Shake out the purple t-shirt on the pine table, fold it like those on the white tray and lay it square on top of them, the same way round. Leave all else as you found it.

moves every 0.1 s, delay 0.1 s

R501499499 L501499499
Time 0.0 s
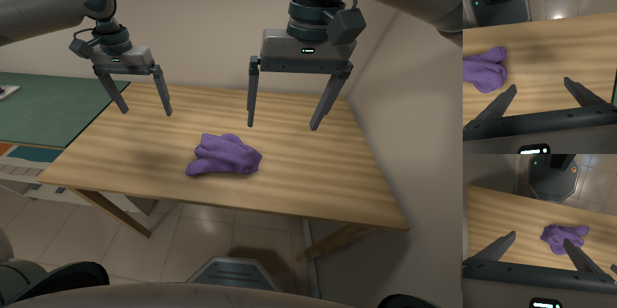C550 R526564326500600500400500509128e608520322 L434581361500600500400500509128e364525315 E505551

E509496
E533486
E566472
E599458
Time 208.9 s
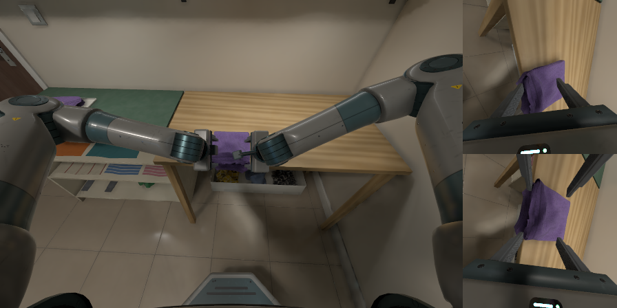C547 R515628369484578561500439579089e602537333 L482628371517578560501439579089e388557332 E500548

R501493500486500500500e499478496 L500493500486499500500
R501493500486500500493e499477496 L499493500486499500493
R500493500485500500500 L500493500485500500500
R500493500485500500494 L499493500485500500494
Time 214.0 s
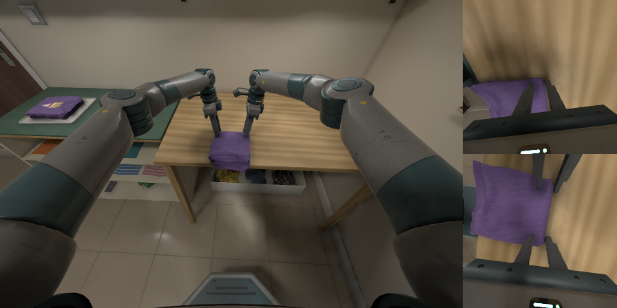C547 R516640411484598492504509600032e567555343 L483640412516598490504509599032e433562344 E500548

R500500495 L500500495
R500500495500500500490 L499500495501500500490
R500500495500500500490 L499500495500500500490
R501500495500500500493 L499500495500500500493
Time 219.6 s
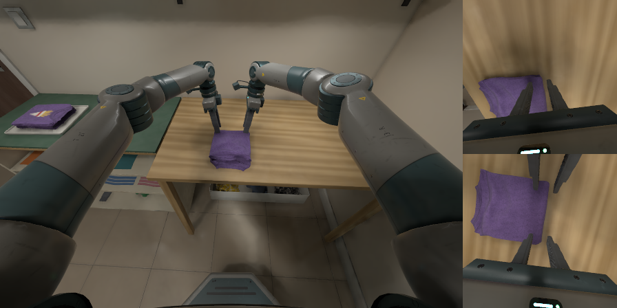C547 R516632413484598492504509600037e565551343 L483632413516598490504509599038e434557344 E500548

R501474497 L500474498
R501479497 L500479496500500500505
R501486494 L500485494501500500500
R500490490500500500506 L500490490501500500503
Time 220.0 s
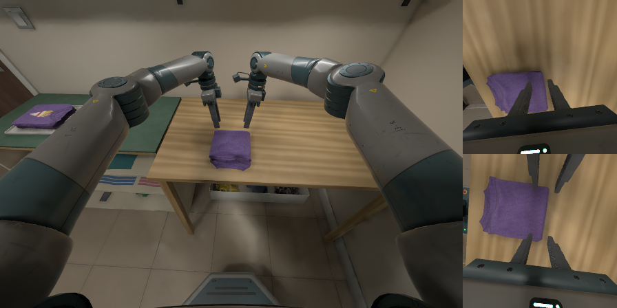C547 R516625412484598493504508600040e567546342 L483625413516598491504509600043e432554344 E500548

R500494482501500500500 L499493483502499500500
R500495474503500500504 L499495475503499500504
R500495466504499500500 L499495468504499500500e459492494
R499494460504499501504 L499495461504499500505
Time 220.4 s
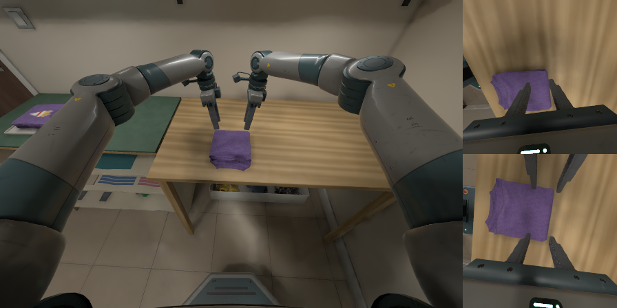C547 R516623405485599495504505600050e577541341 L483623406515599494503505600050e420552342 E500548

R499495455504499501500 L499495457504499500500
R500496452504499501504e533482490 L499496454504499499504
R499497451505499500500e530482489 L499497453504499499500
R499496451505499500504e526482489 L499497453505499499503
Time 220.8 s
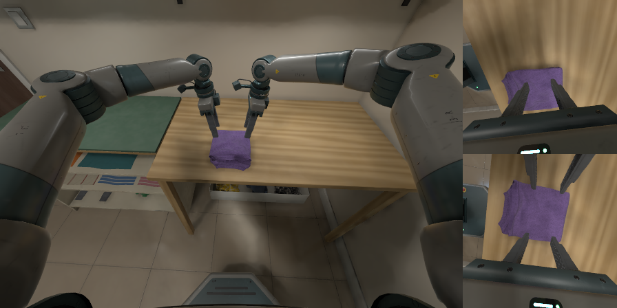C547 R515622391484599501503499600058e590535337 L482622392515599500502499600059e405549339 E500548

R499497452505499500500 L498497455504500500500
R499497455504499500500 L499497457504500500500
R500498460503499500500 L499498462503500500500
R500498466503499500503 L499498467503499500503
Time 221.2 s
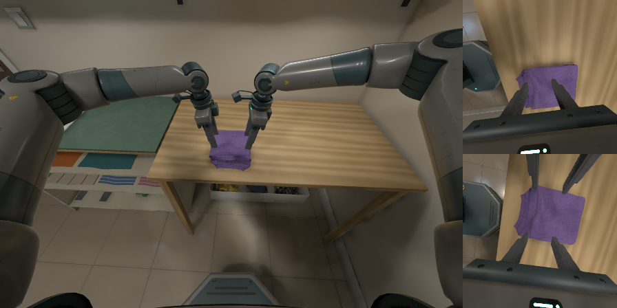C547 R515621376485599507502493600062e598529333 L482621378515599506501493600062e396547336 E500548

R500498474 L499499475
R500499481501499500500 L500499482501500500500
R500499489 L500499490
L500499495500500500500
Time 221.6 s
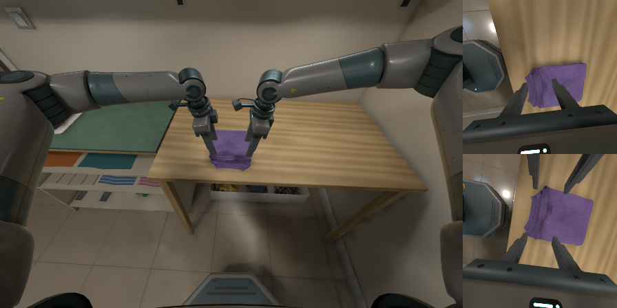C547 R515621369485598509501491600065e600528332 L482621372515598509501491600065e393547335 E500548

R500499498
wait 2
R500506497 L500506497500500500503e502502501
R500514496500500500503 L500514495500500500505e499507500
R500525495 L500525492e499512500
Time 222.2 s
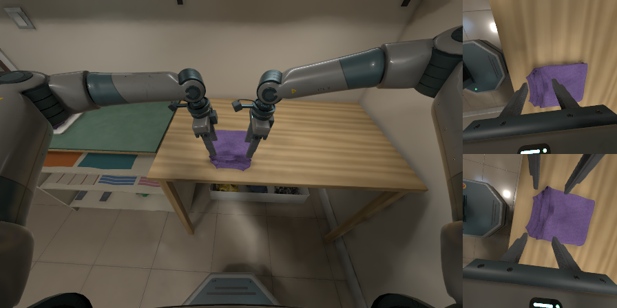C547 R515622368485598509501491600065e600529332 L482622371515598508501491600070e393547334 E500548

R500533494500500500505 L500532491
R501536494e497521505 L499536491
R501533495e496520505 L500533492
R501528496e497516504 L500528494
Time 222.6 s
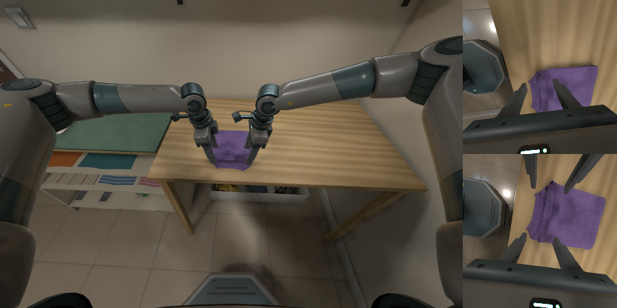C547 R515633367485598508501492600070e599534334 L481633369515598508501492600070e392553334 E500548

R500522497 L500522496501500500503
R500516498 L500516498
R500511499 L500511499
hold
